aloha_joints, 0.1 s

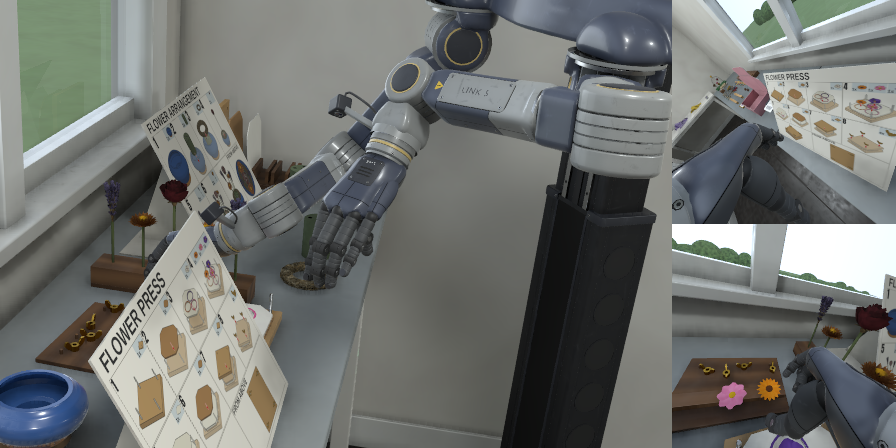R joints 18 38 -69 72 -17 -83 119, 603 -138 68, 44 6 -90, 45 -88 16, 38, tips 15 10 124, 15 83 125, 6 43 74, -10 41 66, -22 39 59. L joints 50 97 -93 120 58 -92 104, 451 212 266, 1 -1 -100, -84 -54 0, 96, tips 15 12 123, 21 -106 124, 4 -106 125, -13 -107 122, -28 -104 102. Torso joints 647. Base. Camera 879 1170 730, -37 -85 -37, -93 36 9
[0.873, 1.694, -1.616, 2.093, 1.019, -1.606, 1.810, 1.00, 0.015, 0.012, 0.123, 0.021, -0.106, 0.124, 0.004, -0.106, 0.125, -0.013, -0.107, 0.122, -0.028, -0.104, 0.102, 0.306, 0.655, -1.209, 1.257, -0.299, -1.446, 2.083, 0.39, 0.015, 0.010, 0.124, 0.015, 0.083, 0.125, 0.006, 0.043, 0.074, -0.010, 0.041, 0.066, -0.022, 0.039, 0.059, 0.647, 0.000, 0.000, 0.000]

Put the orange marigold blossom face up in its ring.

[0.873, 1.693, -1.618, 2.093, 1.017, -1.605, 1.810, 1.00, 0.015, 0.012, 0.123, 0.021, -0.106, 0.124, 0.004, -0.106, 0.125, -0.013, -0.107, 0.122, -0.028, -0.104, 0.102, 0.242, 0.677, -1.150, 1.193, -0.267, -1.496, 2.225, 0.39, 0.015, 0.010, 0.124, 0.015, 0.083, 0.125, 0.006, 0.043, 0.074, -0.010, 0.041, 0.066, -0.022, 0.039, 0.059, 0.647, 0.000, 0.000, 0.000]
